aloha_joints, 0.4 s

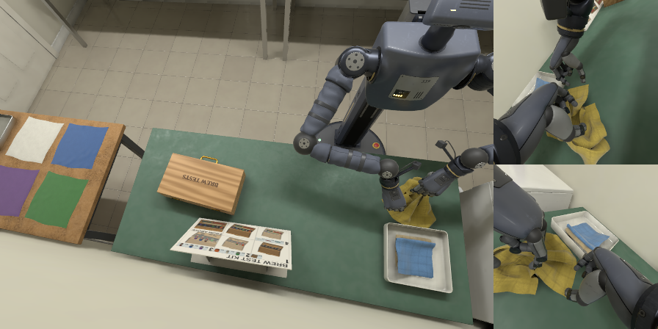R joints 58 26 -80 109 36 -64 64, 474 45 856, -10 20 -97, 91 42 0, 26, tips 15 19 124, 15 75 125, 6 44 74, -10 40 66, -21 39 60. L joints 70 62 -95 132 47 -47 44, 400 130 878, -6 -8 -99, -77 64 0, 24, tips 15 -20 124, 15 -74 125, 6 -43 74, -10 -40 66, -21 -39 59. Torso joints 690. Base. Camera 782 -423 1960, -33 -15 -93, -16 98 -10
[1.224, 1.087, -1.650, 2.309, 0.825, -0.823, 0.774, 0.25, 0.015, -0.020, 0.124, 0.015, -0.074, 0.125, 0.006, -0.043, 0.074, -0.010, -0.040, 0.066, -0.021, -0.039, 0.059, 1.007, 0.456, -1.400, 1.902, 0.627, -1.120, 1.113, 0.27, 0.015, 0.019, 0.124, 0.015, 0.075, 0.125, 0.006, 0.044, 0.074, -0.010, 0.040, 0.066, -0.021, 0.039, 0.060, 0.690, 0.000, 0.000, 0.000]

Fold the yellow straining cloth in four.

[1.183, 1.024, -1.725, 2.249, 0.750, -0.745, 0.741, 0.25, 0.015, -0.020, 0.124, 0.015, -0.074, 0.125, 0.006, -0.043, 0.074, -0.010, -0.040, 0.067, -0.021, -0.039, 0.059, 0.984, 0.443, -1.437, 1.817, 0.633, -1.008, 1.061, 0.27, 0.015, 0.018, 0.124, 0.015, 0.075, 0.125, 0.006, 0.044, 0.074, -0.010, 0.040, 0.067, -0.021, 0.039, 0.060, 0.689, 0.000, 0.000, 0.000]
